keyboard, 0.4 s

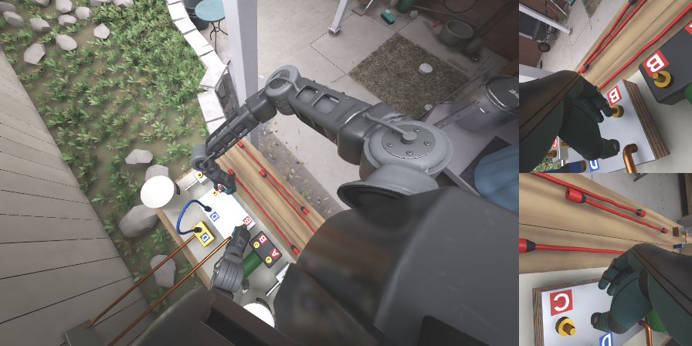R -166 769 174, -32 88 -36, 95 30 -11, 34, tips 15 22 124, 24 72 125, 6 71 125, -10 40 66. L -97 767 -25, -41 91 12, -57 -15 -81, 34, tips 15 -22 124, 23 -71 126, 6 -71 125, -10 -40 66. Base. Camera 901, 0 95 31, 100 0 0

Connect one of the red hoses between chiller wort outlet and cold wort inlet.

R> d19 f10 w25 i13 q10 l1 x1 L> d77 f9 s5 k7 e3 l10 x1
